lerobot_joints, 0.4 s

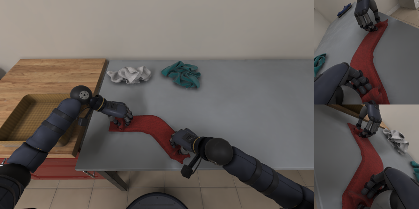R joints 7 41 -46 134 18 -66 23, 354 -85 819, 5 4 -100, 77 63 7, 19, tips 15 29 124, 21 63 125, 4 64 125, -13 63 121, -28 64 109. L joints 25 36 -29 96 78 -79 -59, 471 160 819, 0 -7 -100, -5 100 -7, 20, tips 15 -29 125, 21 -64 125, 4 -64 125, -12 -64 122, -27 -65 110. Torso joints 702. Base. Head 0 52. Camera 125 0 1406, 62 0 -79, 0 -100 0
{"right_j1.pos": 7.0, "right_j2.pos": 41.5, "right_j3.pos": -46.4, "right_j4.pos": 134.1, "right_j5.pos": 18.4, "right_j6.pos": -65.6, "right_j7.pos": 23.5, "right_grip.pos": 20, "right_thumb_x.pos": 14.9, "right_thumb_y.pos": 29.3, "right_thumb_z.pos": 124.3, "right_index_x.pos": 21.0, "right_index_y.pos": 63.3, "right_index_z.pos": 124.8, "right_middle_x.pos": 4.1, "right_middle_y.pos": 63.9, "right_middle_z.pos": 125.0, "right_ring_x.pos": -12.6, "right_ring_y.pos": 62.9, "right_ring_z.pos": 121.3, "right_little_x.pos": -27.9, "right_little_y.pos": 64.4, "right_little_z.pos": 109.3, "left_j1.pos": 25.3, "left_j2.pos": 35.6, "left_j3.pos": -29.4, "left_j4.pos": 95.9, "left_j5.pos": 78.0, "left_j6.pos": -79.5, "left_j7.pos": -59.3, "left_grip.pos": 21, "left_thumb_x.pos": 14.6, "left_thumb_y.pos": -29.0, "left_thumb_z.pos": 124.6, "left_index_x.pos": 21.2, "left_index_y.pos": -64.0, "left_index_z.pos": 125.1, "left_middle_x.pos": 4.0, "left_middle_y.pos": -64.3, "left_middle_z.pos": 125.2, "left_ring_x.pos": -12.2, "left_ring_y.pos": -63.8, "left_ring_z.pos": 121.7, "left_little_x.pos": -27.4, "left_little_y.pos": -65.2, "left_little_z.pos": 109.6, "t1.pos": 702.0, "forward.pos": 0.0, "left.pos": 0.0, "turn_left.pos": 0.0, "pan.pos": 0.1, "tilt.pos": 52.0}

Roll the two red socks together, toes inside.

{"right_j1.pos": 6.6, "right_j2.pos": 42.1, "right_j3.pos": -46.3, "right_j4.pos": 134.8, "right_j5.pos": 18.5, "right_j6.pos": -66.1, "right_j7.pos": 23.7, "right_grip.pos": 35, "right_thumb_x.pos": 14.8, "right_thumb_y.pos": 22.6, "right_thumb_z.pos": 124.3, "right_index_x.pos": 21.1, "right_index_y.pos": 71.1, "right_index_z.pos": 125.0, "right_middle_x.pos": 4.1, "right_middle_y.pos": 71.3, "right_middle_z.pos": 125.1, "right_ring_x.pos": -12.5, "right_ring_y.pos": 71.5, "right_ring_z.pos": 121.5, "right_little_x.pos": -28.0, "right_little_y.pos": 73.7, "right_little_z.pos": 109.3, "left_j1.pos": 25.3, "left_j2.pos": 36.1, "left_j3.pos": -29.2, "left_j4.pos": 95.7, "left_j5.pos": 78.1, "left_j6.pos": -79.7, "left_j7.pos": -59.7, "left_grip.pos": 44, "left_thumb_x.pos": 14.7, "left_thumb_y.pos": -13.1, "left_thumb_z.pos": 123.6, "left_index_x.pos": 21.3, "left_index_y.pos": -71.5, "left_index_z.pos": 125.3, "left_middle_x.pos": 4.0, "left_middle_y.pos": -71.6, "left_middle_z.pos": 125.2, "left_ring_x.pos": -12.2, "left_ring_y.pos": -72.3, "left_ring_z.pos": 121.7, "left_little_x.pos": -27.7, "left_little_y.pos": -74.3, "left_little_z.pos": 109.6, "t1.pos": 701.9, "forward.pos": 0.0, "left.pos": 0.0, "turn_left.pos": 0.0, "pan.pos": 0.0, "tilt.pos": 52.0}
